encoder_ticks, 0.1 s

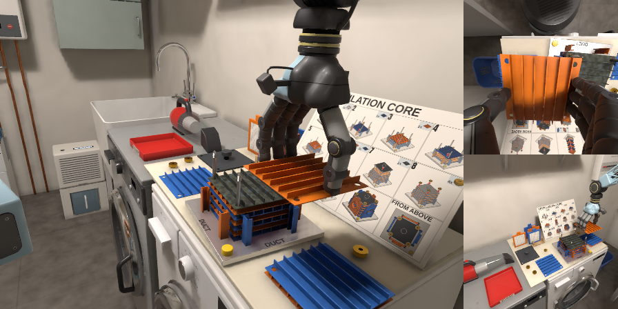R joints 61 22 34 115 -15 47 -87, 534 -304 208, 1 1 -100, 37 93 2, 114, tips 0 -69 176, 30 68 178, 0 68 179, -30 68 178. Torso joints 529. Base. Camera 92 -519 402, 71 60 -36, 65 -76 3
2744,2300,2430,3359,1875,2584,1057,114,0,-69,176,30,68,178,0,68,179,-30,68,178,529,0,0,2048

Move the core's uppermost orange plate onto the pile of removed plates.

2758,2337,2405,3358,1844,2552,1031,100,0,-55,177,30,60,179,0,61,179,-30,60,179,528,0,0,2048
